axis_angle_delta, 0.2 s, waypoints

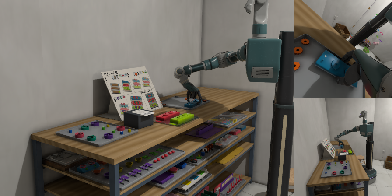R 430 -326 27, -1 0 -100, -96 28 1, 53, tips 15 11 124, 24 79 125, 6 79 125, -10 40 62, -21 40 56. Base. Camera 139 1825 484, 27 -94 -20, -96 -28 0

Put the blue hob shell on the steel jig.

position: 0.1 0.1 2.6; rotation: 0.06 0.06 -1.00 1.0; gripper: 3.8; thumb: 0.1 2.3 -0.3; index: -0.1 -1.3 -0.2; middle: 0.0 -1.2 -0.2; ring: 0.0 0.0 -0.3; little: 0.0 -0.1 -0.1
